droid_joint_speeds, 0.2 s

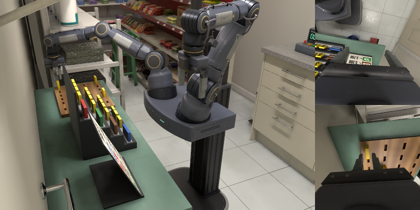R joints 43 53 18 37 -31 81 -116, 517 -607 93, -1 1 -100, -99 10 1, 26. L joints 22 -22 5 105 -17 91 -18, 241 359 331, 0 0 -100, 0 100 0, 110. Torso joints 509. Base. Camera 788 1098 724, -44 -78 -45, -87 49 0

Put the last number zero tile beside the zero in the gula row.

[0.00, 0.04, -0.01, -0.03, 0.00, -0.01, -0.01, 0.77, 0.00, 0.00, 0.00, 0.00, 0.00, 0.00, 0.00, 0.00, 0.000, 0.000, 0.000, 0.00]
